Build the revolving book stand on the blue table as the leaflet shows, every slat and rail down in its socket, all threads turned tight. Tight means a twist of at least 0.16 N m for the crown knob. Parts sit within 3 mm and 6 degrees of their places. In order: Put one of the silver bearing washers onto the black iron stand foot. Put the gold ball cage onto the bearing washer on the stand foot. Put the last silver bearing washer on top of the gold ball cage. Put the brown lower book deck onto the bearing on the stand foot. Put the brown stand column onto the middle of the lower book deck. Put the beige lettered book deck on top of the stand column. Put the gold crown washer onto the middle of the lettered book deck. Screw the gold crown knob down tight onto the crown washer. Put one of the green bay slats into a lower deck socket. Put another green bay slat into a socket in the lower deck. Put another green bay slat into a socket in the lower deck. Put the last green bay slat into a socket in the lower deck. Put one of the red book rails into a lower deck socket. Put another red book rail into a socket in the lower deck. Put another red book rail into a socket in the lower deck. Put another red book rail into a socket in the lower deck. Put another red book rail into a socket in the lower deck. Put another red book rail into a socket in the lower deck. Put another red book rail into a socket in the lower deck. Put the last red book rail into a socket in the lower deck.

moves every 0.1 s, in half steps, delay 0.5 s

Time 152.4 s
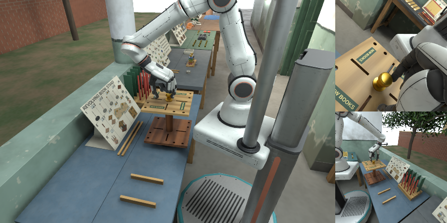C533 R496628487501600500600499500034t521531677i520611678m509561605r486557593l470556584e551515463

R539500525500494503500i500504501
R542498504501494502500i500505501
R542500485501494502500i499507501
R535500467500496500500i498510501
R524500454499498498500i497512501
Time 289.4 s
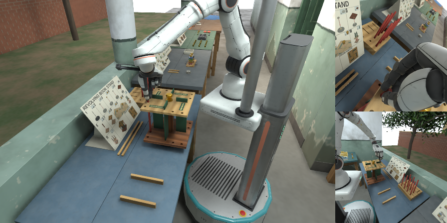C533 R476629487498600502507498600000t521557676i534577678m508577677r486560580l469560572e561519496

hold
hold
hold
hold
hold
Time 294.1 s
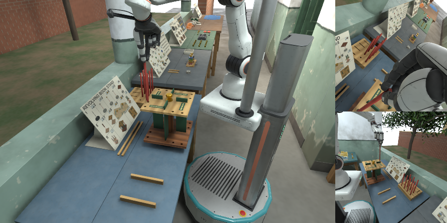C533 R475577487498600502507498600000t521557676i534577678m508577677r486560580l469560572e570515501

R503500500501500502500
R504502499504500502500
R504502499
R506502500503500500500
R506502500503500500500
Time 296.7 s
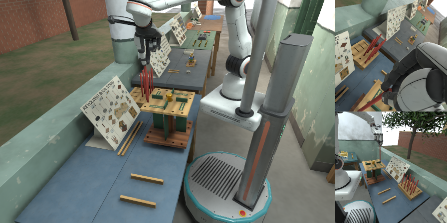C533 R475582486497600505507495600000t521557676i534577678m508577677r486560580l469560572e570515500

R503594500
R503592500
R503590500498498501500
R503586500
R503568500
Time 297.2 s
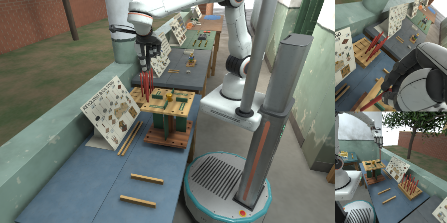C533 R475592486498600505506495600000t521557676i534577678m508577677r486560580l469560572e569515500

R501544502
R503518503
R503504503
hold
hold
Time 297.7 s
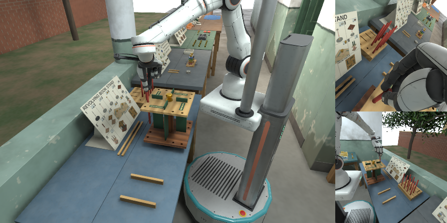C533 R475618486498600505505495600000t521557676i534577678m508577677r486560580l469560572e564518497

R503506503498500501500
R504512505497500503500
R505514503497500503500
R503510503
R503506503
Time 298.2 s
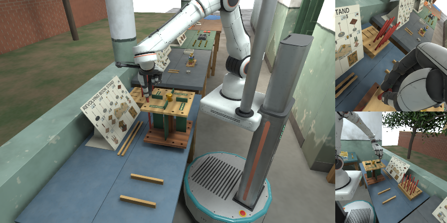C533 R475624486497600505505495600000t521557676i534577678m508577677r486560580l469560572e562519496

hold
hold
hold
hold
R501500502
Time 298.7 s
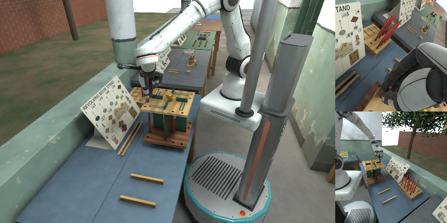C533 R476627487496600503505497600000t521557676i534577678m508577677r486560580l469560572e563518497

R501502502
R501506502
R503510500
R503512500
R501510502
R501508502
R501508502
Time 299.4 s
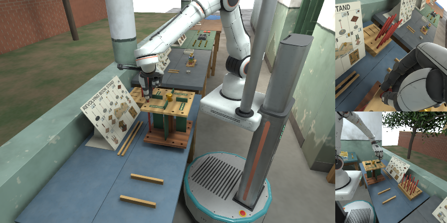C533 R476628487496600503505497600000t521557676i534577678m508577677r486560580l469560572e562519496

R501508502
R501506502
hold
hold
Rr500501499
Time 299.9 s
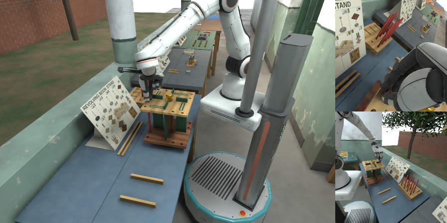C533 R476631487496600503505497600000t521557676i534577678m508577677r486560580l469560572e561519496

Rt501506498i499497499m500499499r500500501l501499501
Rt500497499i500503499m500505500r500499502l500499502
Rt500490500i500509499m501510500r500499508l502496508
Rt500488501i500509500m501511501r500497512l501498507
Rt500490501i500509501m501508501
Rt500496500i500504500m500506501r500499506l500500502
Ri500501500m500504501l500500502
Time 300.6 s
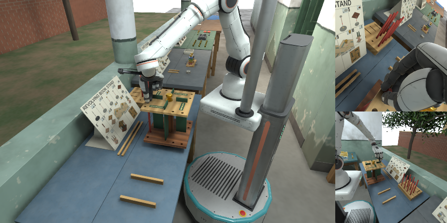C533 R476633487496600503505497600000t521557676i534577678m508577677r486561580l469559572e561520495

Rl500500502
Rr500500501l500500502
Rl500500502
R501486502
R501472502l501499501
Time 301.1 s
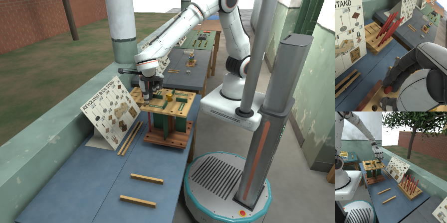C533 R476633487496600503505497600022t521545677i534589678m509588678r486557592l470557580e561520495

R500462513m500499500l501499501
R498460528498502501500
R493474563500504500500m500498499
R486494601499506498500
R480510625499508498500
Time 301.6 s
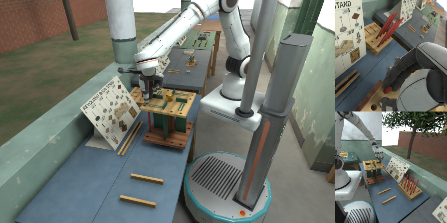C533 R476631487496600503505497600023t521545676i534588678m509590678r486557594l469556584e561519496

R479512633499508498500
R480512637500508500500
R480514637502508499500
R480514635502508499500
R479514636502508499500
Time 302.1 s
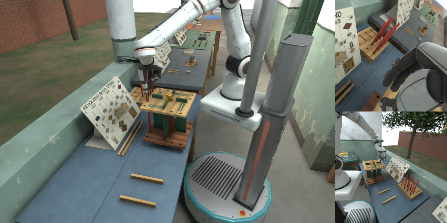C533 R473625503497600502509498600022t521545676i534588678m509588678r486557594l470555584e564517502

R480514635503508500500
R480514637503510500500
R480516632501510502500
R481518623501508502500
R488528597503506500500
